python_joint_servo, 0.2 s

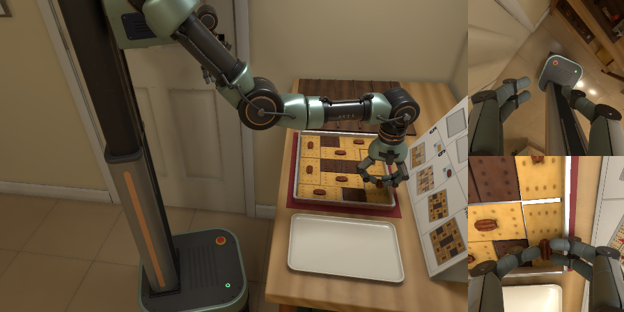R joints 31 11 57 9 -89 14, 573 -332 39, 0 0 -100, 94 -35 0, 12, tips 0 -16 130, 12 13 131, -12 13 131. L joints -41 4 142 3 -100 113, 200 244 97, 0 0 -100, 34 -94 0, 45, tips 0 32 145, 12 -30 146, -12 -30 146. Torso joints 916. Base. Camera 125 -991 728, 8 78 -62, 99 -15 -6
right.servo_j([0.542, 0.187, 1.000, 0.164, -1.549, 0.253])
right.gripper.move(0.012)
right.move_thumb(0.000, -0.016, 0.130)
right.move_index(0.012, 0.013, 0.131)
right.move_middle(-0.012, 0.013, 0.131)
left.servo_j([-0.718, 0.064, 2.470, 0.046, -1.747, 1.971])
left.gripper.move(0.045)
left.move_thumb(0.000, 0.032, 0.145)
left.move_index(0.012, -0.030, 0.146)
left.move_middle(-0.012, -0.030, 0.146)
torso.move(0.916)
base.move(0.000, 0.000, 0.000)

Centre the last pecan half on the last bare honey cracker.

right.servo_j([0.545, 0.182, 0.995, 0.161, -1.549, 0.236])
right.gripper.move(0.000)
right.move_thumb(0.000, -0.014, 0.129)
right.move_index(0.012, 0.011, 0.130)
right.move_middle(-0.012, 0.011, 0.130)
left.gripper.move(0.046)
left.move_index(0.012, -0.031, 0.146)
left.move_middle(-0.012, -0.031, 0.146)
